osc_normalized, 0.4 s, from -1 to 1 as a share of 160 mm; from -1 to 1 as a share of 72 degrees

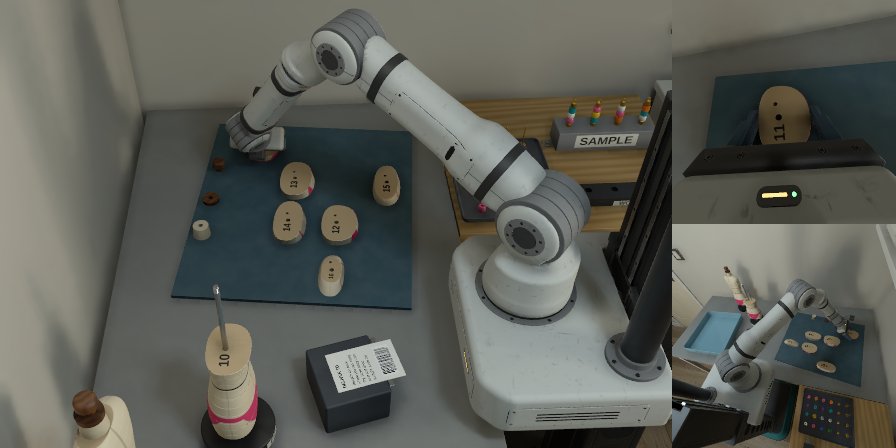R 514 -550 25, -8 -70 -71, -99 11 1, 72. Base. Camera 404 871 1153, -2 -72 -70, -100 4 0

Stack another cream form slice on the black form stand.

[-0.002, 0.010, 0.114, 0.000, 0.000, 0.000, -0.09, 0.000, 0.000, 0.000]
